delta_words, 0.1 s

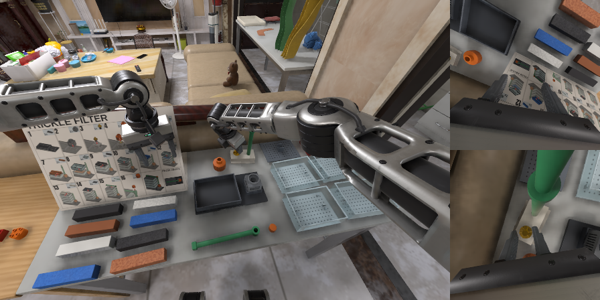R 47 490 460, 30 92 24, 63 0 -78, 30. L -191 375 315, 0 100 -1, -91 0 -41, 70. Base. Camera 1313, 0 74 68, 100 0 0

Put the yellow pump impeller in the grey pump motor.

R down 8 tipaway 0 L right 0
